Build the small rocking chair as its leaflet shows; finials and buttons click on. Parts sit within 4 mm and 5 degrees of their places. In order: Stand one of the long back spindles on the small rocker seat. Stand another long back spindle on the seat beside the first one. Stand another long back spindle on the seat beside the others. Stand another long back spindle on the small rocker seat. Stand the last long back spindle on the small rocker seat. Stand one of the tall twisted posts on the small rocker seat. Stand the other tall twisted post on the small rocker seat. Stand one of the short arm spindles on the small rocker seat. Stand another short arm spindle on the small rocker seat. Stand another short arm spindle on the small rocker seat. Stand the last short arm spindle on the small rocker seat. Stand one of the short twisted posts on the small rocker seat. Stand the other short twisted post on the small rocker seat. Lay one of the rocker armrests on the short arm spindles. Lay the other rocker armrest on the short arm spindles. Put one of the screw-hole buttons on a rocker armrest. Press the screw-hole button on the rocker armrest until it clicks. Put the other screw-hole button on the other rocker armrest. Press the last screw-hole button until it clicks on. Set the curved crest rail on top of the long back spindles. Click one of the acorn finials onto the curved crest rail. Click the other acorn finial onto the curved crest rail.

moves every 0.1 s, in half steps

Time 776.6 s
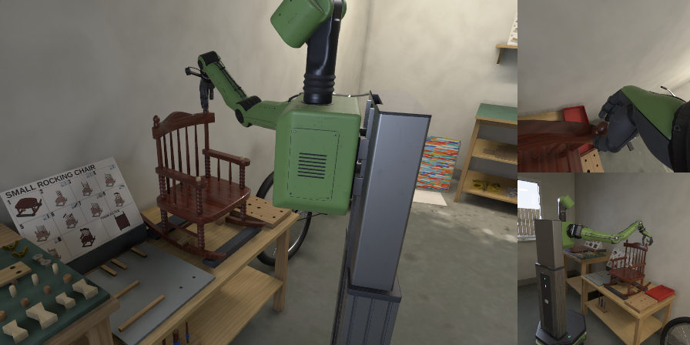C523 R443583624500600500480500598036t515521624i524571625m506573625r490540566e493570554

R502440499502482499500t500495500i500506500m500504500
R514424495506478495500t500487500i500514500m500513500
R527430489513482490500t500487500i500513500
R542452486519492488500
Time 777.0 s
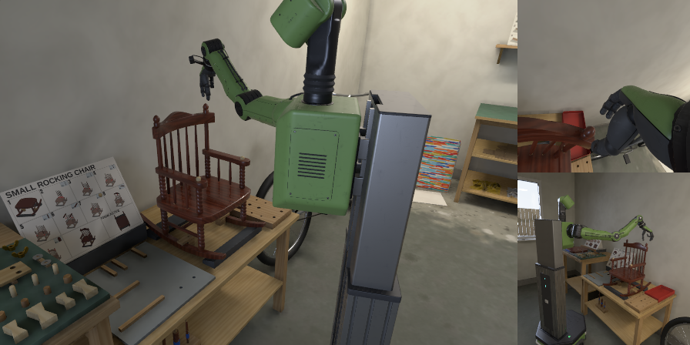C523 R446569623503600505467496594057t515511624i524583625m506583625r490540566e493565555

R550478483522502486500m500503500
R556494478525508486500
R561502474528512487500
R564508472529514485500
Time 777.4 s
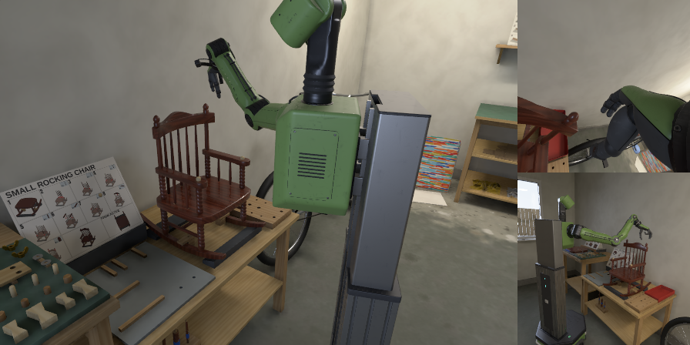C523 R457566619513596523470482593063t515508624i524586625m506586625r490540566e504575558

R565510470529514485500
R562510473528514487500
R552510476524512489500
R529506485514508495500
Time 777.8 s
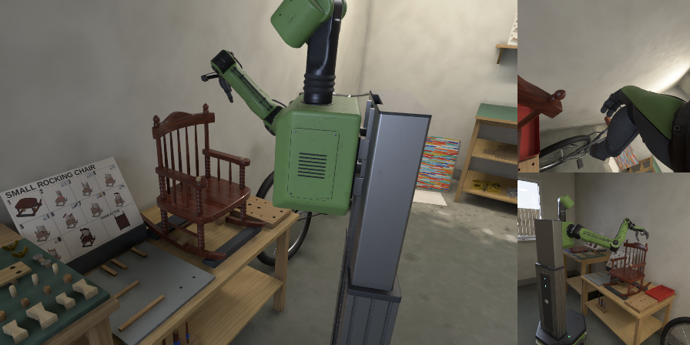C523 R470568614525588541476464590063t515507624i524586625m506586625r490540566e520581562

hold
hold
R500502500
hold
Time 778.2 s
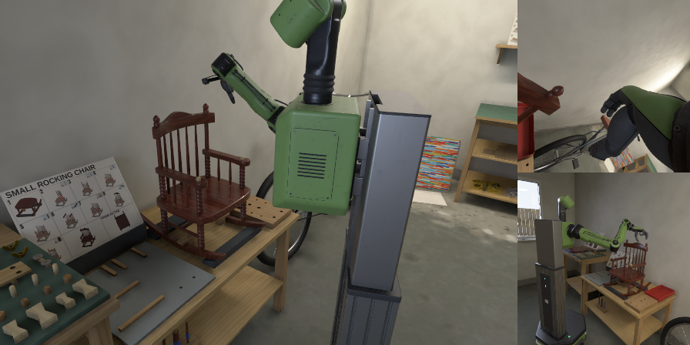C523 R472568614526587542477463590063t515507624i524586625m506586625r490540566e522581562

R502500499
hold
hold
hold
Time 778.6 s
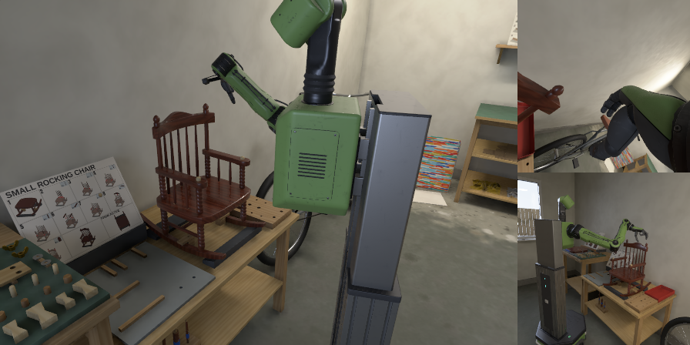C523 R472568614526587542477463590063t515507624i524586625m506586625r490540566e522581562

hold
hold
hold
hold
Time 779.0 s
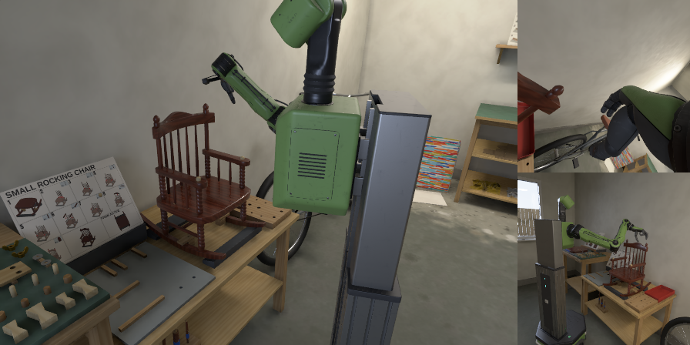C523 R472568614526587542477463590063t515507624i524586625m506586625r490540566e522581562

done
